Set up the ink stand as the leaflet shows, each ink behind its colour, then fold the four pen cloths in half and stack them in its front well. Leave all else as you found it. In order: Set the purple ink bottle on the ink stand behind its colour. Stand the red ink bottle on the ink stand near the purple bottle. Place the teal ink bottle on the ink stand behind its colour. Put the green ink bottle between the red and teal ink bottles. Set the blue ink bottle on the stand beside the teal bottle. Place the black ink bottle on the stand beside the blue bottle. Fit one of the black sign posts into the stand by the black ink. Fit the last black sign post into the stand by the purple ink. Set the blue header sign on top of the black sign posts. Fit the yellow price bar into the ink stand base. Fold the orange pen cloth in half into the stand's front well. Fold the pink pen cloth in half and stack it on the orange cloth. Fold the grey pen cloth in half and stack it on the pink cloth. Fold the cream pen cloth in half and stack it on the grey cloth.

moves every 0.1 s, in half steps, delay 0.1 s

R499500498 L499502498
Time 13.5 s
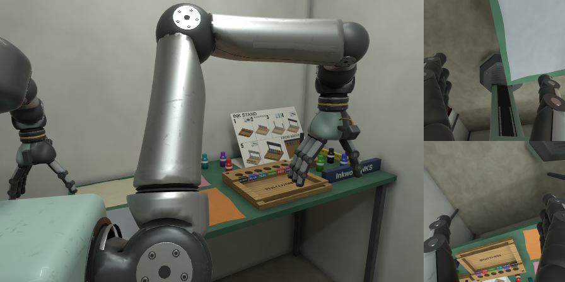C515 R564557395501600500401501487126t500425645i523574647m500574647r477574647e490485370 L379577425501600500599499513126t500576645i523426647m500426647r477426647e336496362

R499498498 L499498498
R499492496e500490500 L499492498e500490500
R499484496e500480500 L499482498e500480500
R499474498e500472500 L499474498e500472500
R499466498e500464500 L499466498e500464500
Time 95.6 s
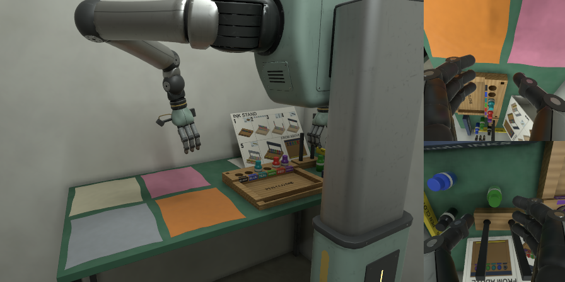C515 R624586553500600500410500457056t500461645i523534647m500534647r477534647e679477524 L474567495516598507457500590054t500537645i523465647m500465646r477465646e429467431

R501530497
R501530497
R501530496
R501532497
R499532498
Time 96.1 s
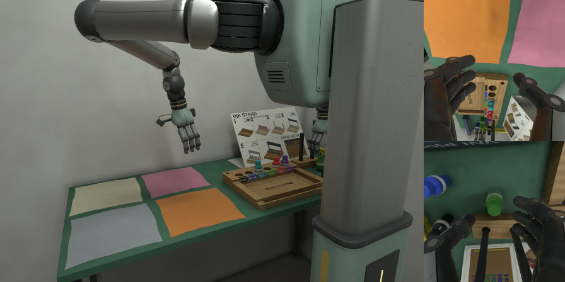C515 R624594553500600500410500457055t500463645i523535646m500535646r477535646e677479525 L474567495516598507457500590054t500537645i523465647m500465646r477465646e429467431

R499530498
R499530498e498518501
R499530498e498518501
R501530497e493514505
R500526500e492504507
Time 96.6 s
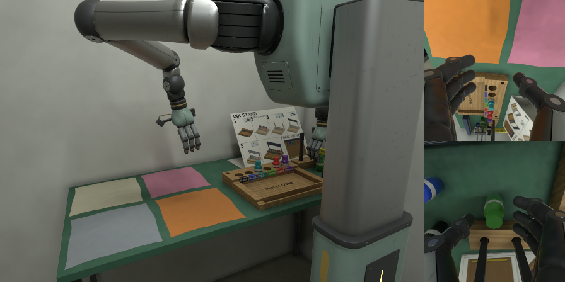C515 R624602553500600500410500457055t500463645i523535646m500535646r477535646e675484527 L474567495516598507457500590054t500537645i523465647m500465646r477465646e429467431

R499522498
R501516497
R501512497
hold
hold
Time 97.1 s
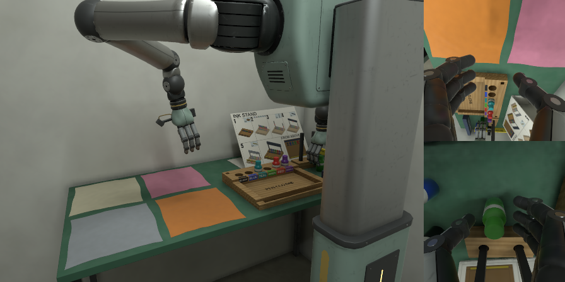C515 R624607553500600500410500457055t500463645i523535646m500535646r477535646e673485528 L474567495516598507457500590054t500537645i523465647m500465646r477465646e429467431

hold
R500502500t500503500i500497500m500497500r500497500
R501502502t500505500i500495500m500495500r500495500
hold
Rt500505500i500495500m500495500r500495500
Rt500505500i500495500m500495500r500495500
Rt500505500i500495500m500495500r500495500
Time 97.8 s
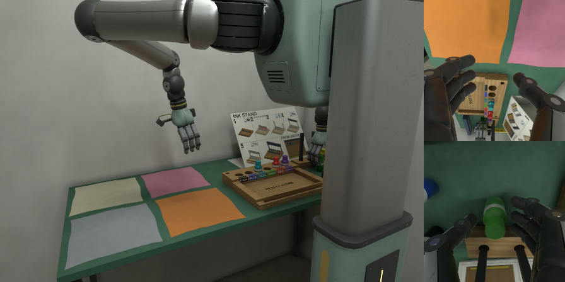C515 R624607554500600500410500457046t500467645i523530647m500530647r477530647e673485529 L474567495516598507457500590054t500537645i523465647m500465646r477465646e429467431

Rt500505500i500495500m500495500r500495500
Rt500505500i500495500m500495500r500495500
Rt500505500i500495500m500495500r500495500
Rt500505500i500495500m500495500r500495500
Rt500505500i500495500m500495500r500495500
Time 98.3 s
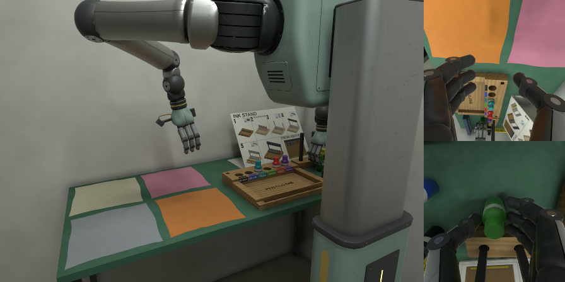C515 R624607554500600500410500457033t500473645i523523647m500524647r477523647e673485529 L474567495516598507457500590054t500537645i523465647m500465646r477465646e429467431

Rt500499500i500495500m500500499r500495500
Rt500499500i500495500r500495500
Ri500495500r500495500
Ri500495500r500495500
Ri500495500m500501501r500495500
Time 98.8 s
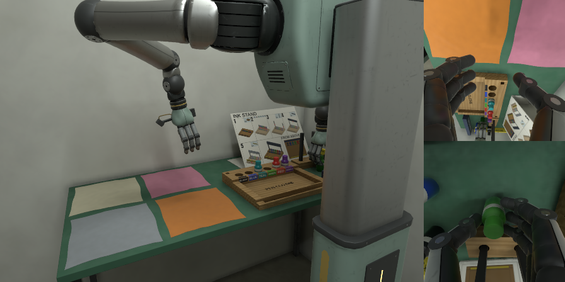C515 R624607554500600500410500457032t500473645i523516647m500523646r477516647e673485529 L474567495516598507457500590054t500537645i523465647m500465646r477465646e429467431

Ri500495500r500495500
Ri500495500r500495500
Ri500495500r500495500
Ri500495500r500495500
Ri500495500r500495500
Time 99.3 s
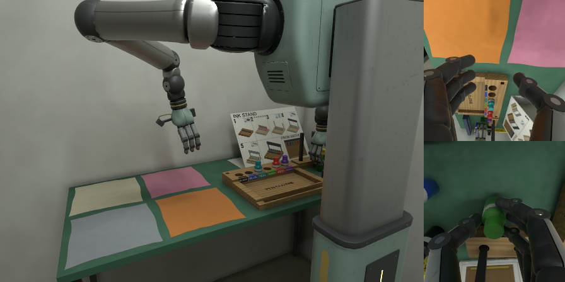C515 R624607554500600500410500457033t500473645i523510647m500525647r477510647e673485529 L474567495516598507457500590054t500537645i523465647m500465646r477465646e429467431

Rt500504499i500499499m500497499r500499499
Rt500508498i500498499m500495499r500498499
hold
Rt500508498i500497499m500495499r500498499
Rt500508497i500496498m500494498r500497498
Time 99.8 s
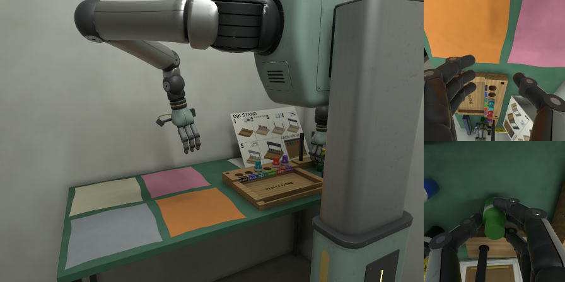C515 R624607554500600500410500457030t500476645i523507646m500523647r477506646e673485529 L474567495516598507457500590054t500537645i523465647m500465646r477465646e429467431

Rt500509497i500495498m500493498
Ri500496498m500492498
Rt500509497i500495498m500491497r500497499
Rm500491498r500498500
hold
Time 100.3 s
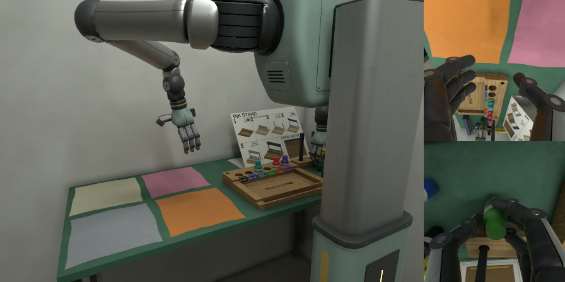C515 R624607554500600500410500457029t500477644i523505646m500523647r477504645e673485529 L474567495516598507457500590054t500537645i523465647m500465646r477465646e429467431

hold
R501488497t500510497m500490497
R501476497t500511497r500498499
R501460497m500489497
R502446495t500512497r500497499
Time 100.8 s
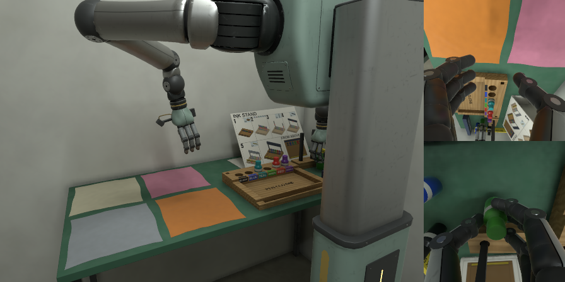C515 R624603554500600500410500457028t500478644i523505646m500524647r477504645e674484528 L474567495516598507457500590054t500537645i523465647m500465646r477465646e429467431

R497436491500498500500t500513496i500495498m500488497
R489436487500494500500t500514495m500487496r500496498
R477450478500484500500i500494498m500486496
R465466472500474500500t500514495m500485495
R459476470498470501500
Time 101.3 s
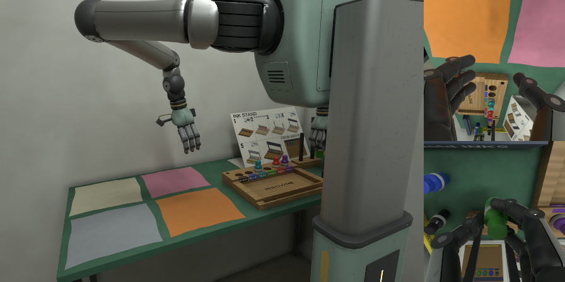C515 R620588550500600500414500449028t500479644i523503645m500524647r477502644e679480524 L474567495516598507457500590054t500537645i523465647m500465646r477465646e429467431

R456478467498470501500i500498499r500498500
R454480466500470500500e473488525
R454480468500470500500
R456484471500470500500
R455488476500468500500
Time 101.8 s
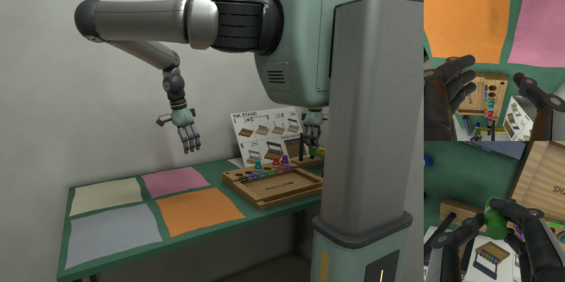C515 R608582542500600500432500427028t500479644i523502645m500524647r477502645e673477529 L474567495516598507457500590054t500537645i523465647m500465646r477465646e429467431

R458494483498470501500
R460496489499470503500
R461498491501470502500
R461500493500470500500m500483494r500499499
R461500493500470500500
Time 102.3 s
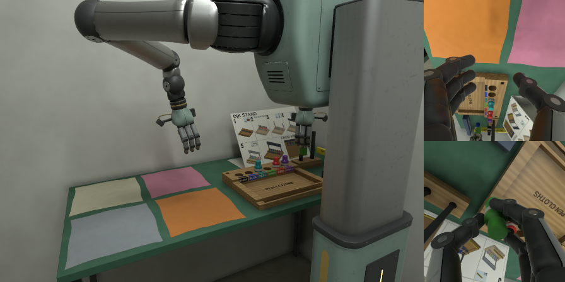C515 R596580538499600500456499410028t500479644i523502645m500524647r477501645e663477536 L474567495516598507457500590054t500537645i523465647m500465646r477465646e429467431

R459498491500470500500
R461498493500470500500e459492521
R461500493501470502500e456488518
R459500493501468502500e456492520
R459498493500468500500e457496517
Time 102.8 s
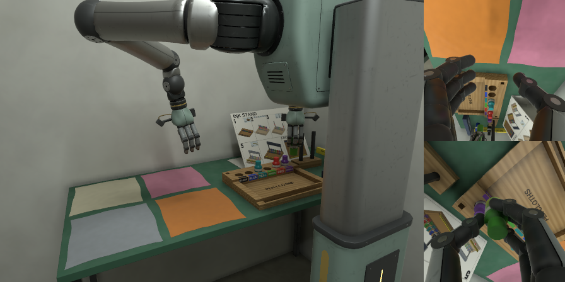C515 R585580537499600499484499401028t500479644i523502645m500524647r477502644e652476542 L474567495516598507457500590054t500537645i523465647m500465646r477465646e429467431

R461498493500470500500i500499500
R461500493501470502500
R460502495501470502500
R458506496502470499500r500500501
R453512498502470499500
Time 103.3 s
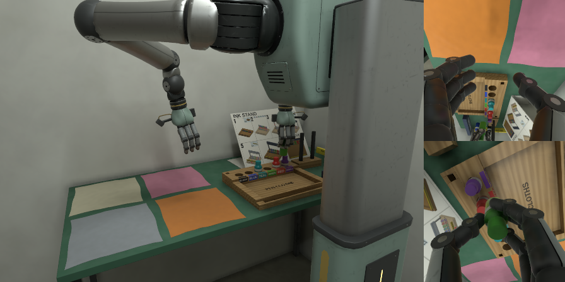C515 R573580535499600500514500401028t500479644i523502645m500524647r477502644e640476546 L474567495516598507457500590054t500537645i523465647m500465646r477465646e429467431

R448518502500470500500
R450526503500470500500
R455532505501470502500
R468536505501480502500
R481540500501492502500
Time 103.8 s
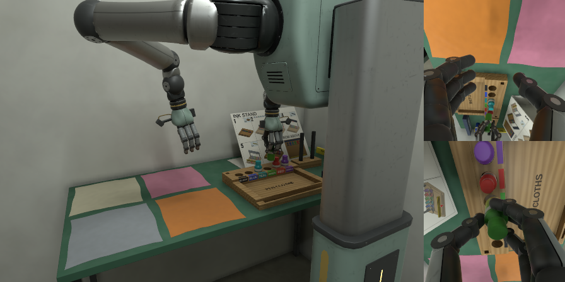C515 R560586537500600500541500409028t500479644i523502645m500524647r477502645e625479548 L474567495516598507457500590054t500537645i523465647m500465646r477465646e429467431

R493534498
R499526498500500500500
hold
R500504500
hold
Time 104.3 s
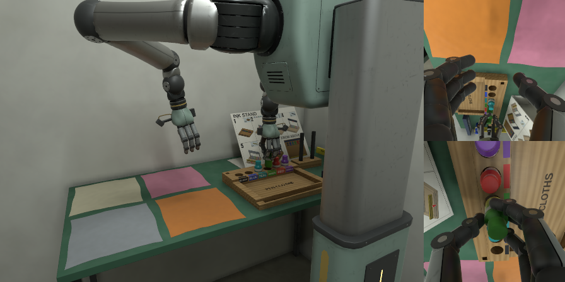C515 R558593537500600500542500409028t500479644i523502645m500524647r477502645e620484548 L474567495516598507457500590054t500537645i523465647m500465646r477465646e429467431

hold
hold
R500504500497500499500i500500501m500482494
R496508501497500497500
R496510501497500497500
R498512501497500499500
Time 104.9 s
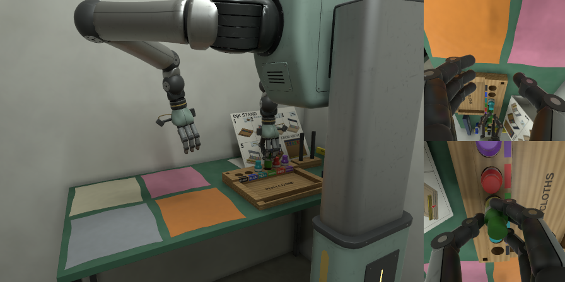C515 R557594537501600498542498409028t500479644i523503646m500524647r477502645e619484548 L474567495516598507457500590054t500537645i523465647m500465646r477465646e429467431

R498512501497500499500
R500512500e489500500
R501512497
R501512497
R502512499
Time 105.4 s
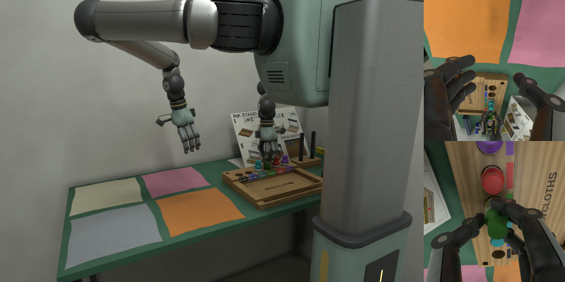C515 R557597537502600496542496409028t500479644i523503646m500524647r477502645e617485548 L474567495516598507457500590054t500537645i523465647m500465646r477465646e429467431

R502512499
R502512499
R501512497
R501512497
R502512499
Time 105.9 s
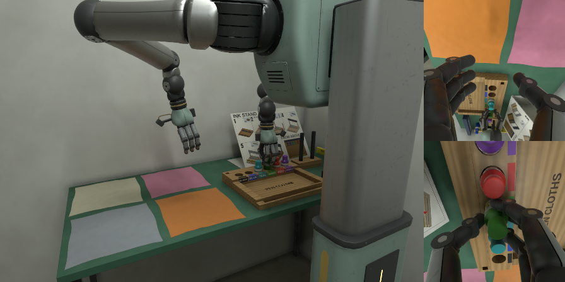C515 R557600537502600496542496409028t500479644i523503646m500524647r477502645e616487547 L474567495516598507457500590054t500537645i523465647m500465646r477465646e429467431

R502512499
R501512497
R501512497
R502508499
R502504499
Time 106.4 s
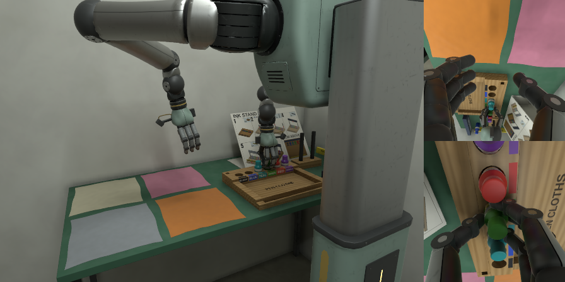C515 R557603537502600496542496409028t500479644i523503646m500524647r477502645e616489547 L474567495516598507457500590054t500537645i523465647m500465646r477465646e429467431

hold
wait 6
Rt500507498m500490497
Rt500501500m500499500
R502502499t500499500i500501500m500501500r500501500
hold
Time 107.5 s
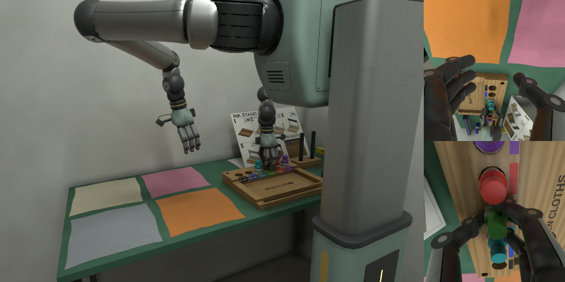C515 R557604537502600496542496409030t500478645i523503646m500525647r477502645e616490547 L474567495516598507457500590054t500537645i523465647m500465646r477465646e429467431

R502502499t500499500i500502500m500501500r500502500
Rt500499500i500502500r500502500
Rt500495499i500506500m500504499r500506500
Rt500491500i500515500m500508499r500516501
Rt500488500i500525500m500512499r500522500
Rt500487500i500533499m500512499r500531500
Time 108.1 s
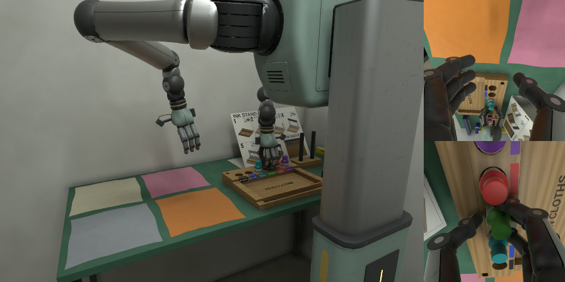C515 R557604538502600496542496409041t500472644i523509645m500531647r477509645e616490547 L474567495516598507457500590054t500537645i523465647m500465646r477465646e429467431

Rt500488501i500532499m500509500r500533499
Ri500514500m500504500r500516500
Rt500496500i500502501r500504501
Rt500499500m500498500
Rt500502500i500496501r500496501
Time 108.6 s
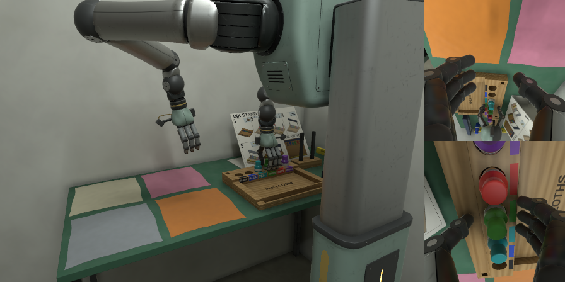C515 R557604537502600496542496409063t500460645i523538646m500541646r477538646e616490547 L474567495516598507457500590054t500537645i523465647m500465646r477465646e429467431

Rm500497500
Rt500503500m500497500
Rm500496500
hold
Rm500497500
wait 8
R502498499
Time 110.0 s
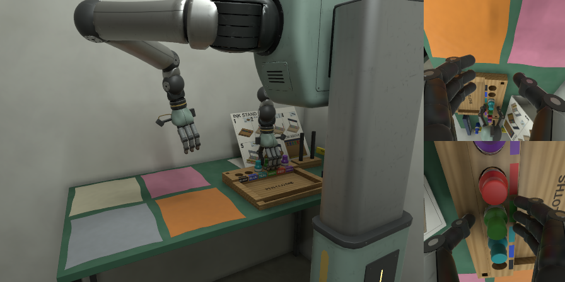C515 R557604538502600496542496409055t500463645i523535646m500535646r477535646e616490547 L474567495516598507457500590054t500537645i523465647m500465646r477465646e429467431

R502492499
R502484499
R501476497
R501468497
R502462499
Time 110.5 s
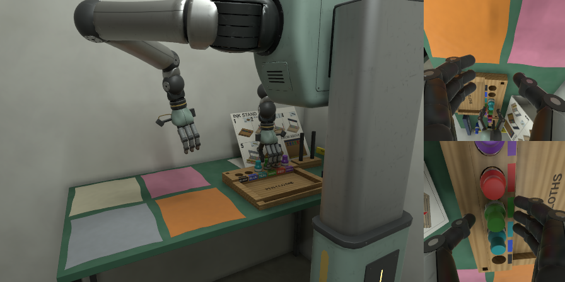C515 R557599537502600496542496409055t500463645i523535646m500535646r477535646e617488547 L474567495516598507457500590054t500537645i523465647m500465646r477465646e429467431

R503460497
R506460494
R510464492
R511470490
R510476492e509478501
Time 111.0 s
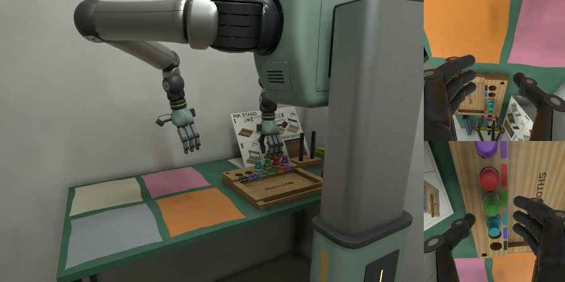C515 R558588536502600496542496409055t500463645i523535646m500535646r477535646e620482548 L474567495516598507457500590054t500537645i523465647m500465646r477465646e429467431

R506484494
R505492496
R503498497
hold
hold
R510500499500504500500
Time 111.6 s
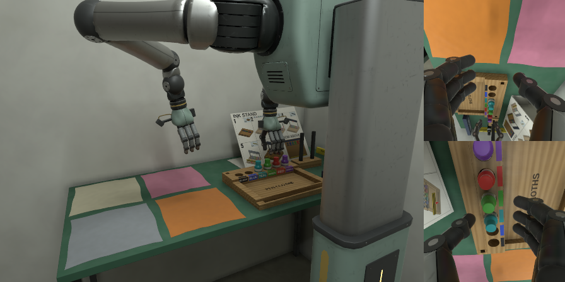C515 R559585535502600496542496409055t500463645i523535646m500535646r477535646e622478548 L474567495516598507457500590054t500537645i523465647m500465646r477465646e429467431

R518500498500508500500
R529500498500516500500
R537500497503522501500
R545500496503526501500
R552500496502528499500
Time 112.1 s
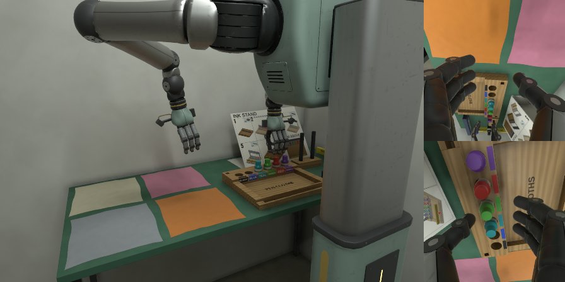C515 R565584535501600497532497405055t500463645i523535646m500535646r477535646e628479548 L474567495516598507457500590054t500537645i523465647m500465646r477465646e429467431

R554500496502530499500
R554500496502530499500
R552498496502530499500
R552498496500530500500
R552500498501528502500
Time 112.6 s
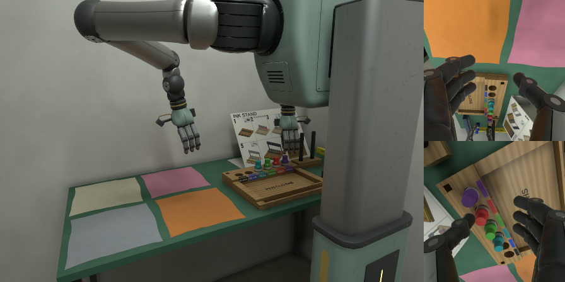C515 R579584535501600498504498400055t500463645i523535646m500535646r477535646e643479545 L474567495516598507457500590054t500537645i523465647m500465646r477465646e429467431

R552500498503528501500e554494479
R554500497502530499500e549492478
R554500502502530499500
R556502508500530500500
R559502515500530500500
